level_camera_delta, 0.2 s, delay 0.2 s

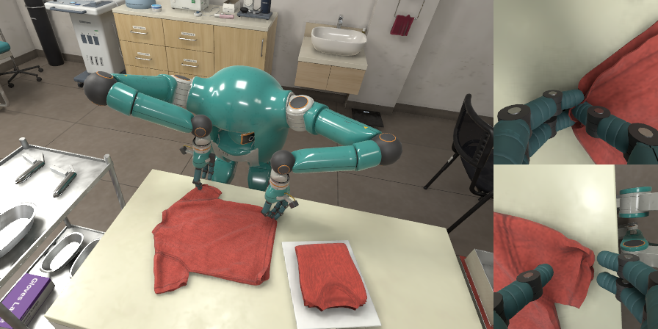R -119 739 775, -1 100 0, 31 0 95, 42, tips 0 -31 146, 12 28 147, -12 28 147. L 132 771 653, -1 100 0, -81 0 -59, 0, tips 0 5 141, 12 -1 143, -12 -6 144. Base. Camera 1545, 3 64 76, 100 -5 0

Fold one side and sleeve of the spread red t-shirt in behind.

R505496491500529500501t500500499i500501500m500501500 L501502500500500500500t500482489i500512494m500518491 B500500500
